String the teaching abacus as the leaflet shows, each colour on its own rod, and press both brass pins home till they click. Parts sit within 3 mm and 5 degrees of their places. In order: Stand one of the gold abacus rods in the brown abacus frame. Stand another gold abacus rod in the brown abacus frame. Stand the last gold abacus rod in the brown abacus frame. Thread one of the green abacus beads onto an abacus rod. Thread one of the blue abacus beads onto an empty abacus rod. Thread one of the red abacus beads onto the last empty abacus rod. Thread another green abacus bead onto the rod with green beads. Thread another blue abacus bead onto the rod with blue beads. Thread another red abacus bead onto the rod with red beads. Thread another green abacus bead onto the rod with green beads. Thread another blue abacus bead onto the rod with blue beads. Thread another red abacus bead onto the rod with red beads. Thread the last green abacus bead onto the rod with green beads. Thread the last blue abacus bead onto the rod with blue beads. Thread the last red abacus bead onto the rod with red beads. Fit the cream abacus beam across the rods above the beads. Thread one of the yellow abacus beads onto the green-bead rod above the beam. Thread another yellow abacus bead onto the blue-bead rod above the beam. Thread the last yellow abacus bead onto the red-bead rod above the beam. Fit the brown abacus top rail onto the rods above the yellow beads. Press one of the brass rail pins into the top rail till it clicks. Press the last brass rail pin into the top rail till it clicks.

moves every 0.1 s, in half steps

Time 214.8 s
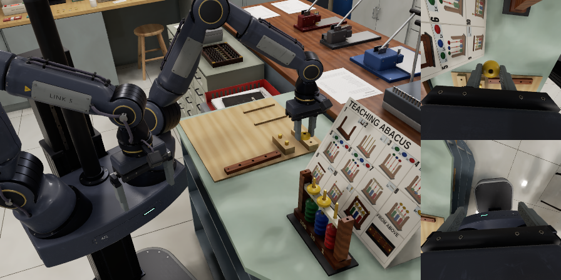C535 R453647410500600500422500437110e381558409 L559672490500600500405500469034e495569494

L503478393
L506480391
L503482393
L504482391
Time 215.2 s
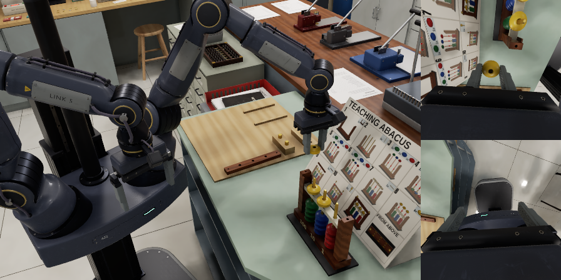C535 R453647410500600500422500437110e381558409 L561668466500600500405500469034e496569487

L504484391
L503488393
L503490393e514520439
L503494393
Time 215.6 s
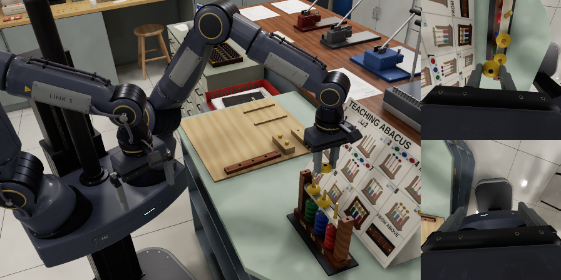C535 R453648410500600500422500437110e381558409 L562666445500600500405500469034e499572475

L503496393
L504500401
L502508413
L501514443
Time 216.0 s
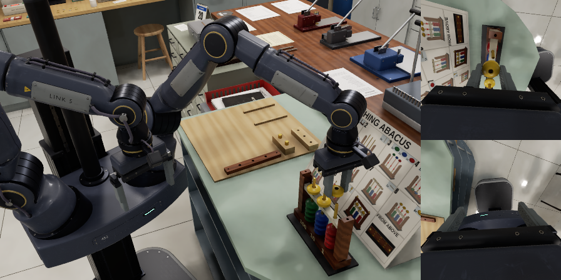C535 R453647410500600500422500437110e381558409 L563667422500600500405500469034e502579463

L499516469
L498510489
L498502498
hold
hold
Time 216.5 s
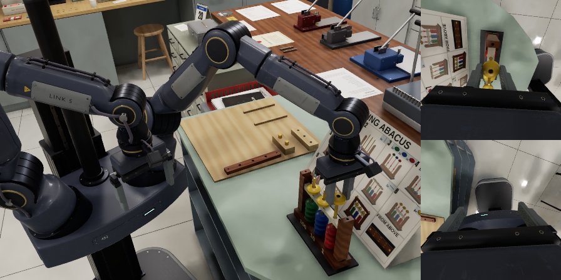C535 R453647410500600500422500437110e381558409 L564669419500600500405500469034e503581460

L498508502
L497516504
L498522502
L498524502
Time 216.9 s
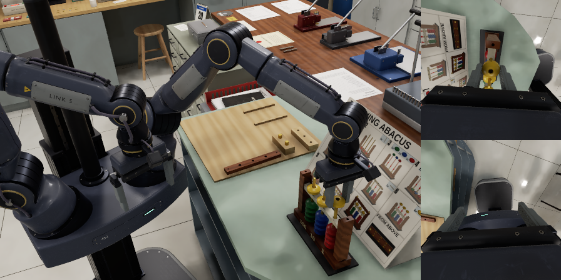C535 R453647410500600500422500437110e381558409 L564673419500600500405500469034e504582459

L498534502
L498542502
L498540500
L498528500500500500518
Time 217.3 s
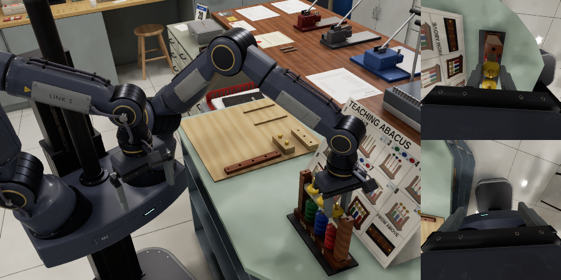C535 R453647410500600500422500437110e381558409 L564681419500600500405500469034e506585458

L498514502
hold
hold
hold
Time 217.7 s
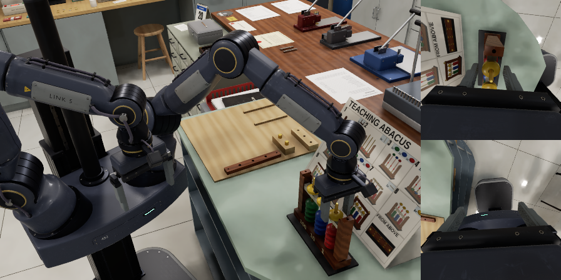C535 R453647410500600500422500437110e381558409 L564683419500600500405500469052e507586457

hold
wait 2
L498478500
L496452499500498500500
L489428502500492500500
